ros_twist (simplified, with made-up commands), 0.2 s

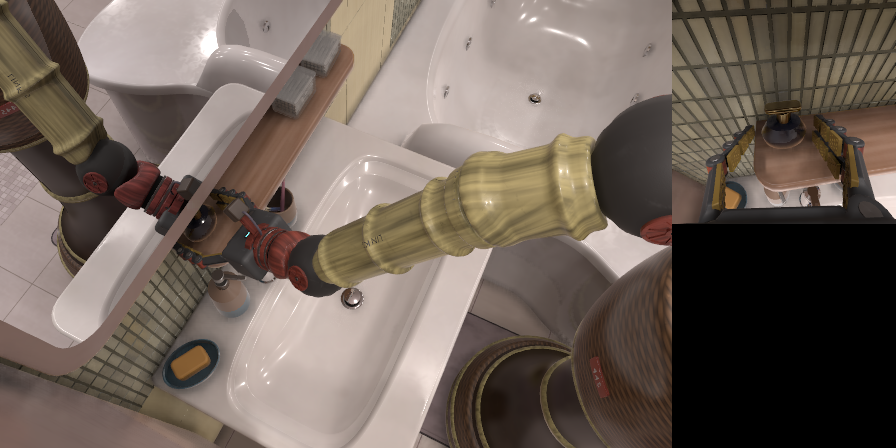R 823 -278 26, 69 -53 -49, -61 -79 1, 93. Camera 623 130 807, -2 -44 -90, -100 8 -1

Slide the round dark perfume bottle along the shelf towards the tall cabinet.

twist: {linear: {x: -0.129, y: 0.096, z: 0.029}, angular: {x: 0.00, y: 0.00, z: 0.00}}
gripper: {position: 0.094}
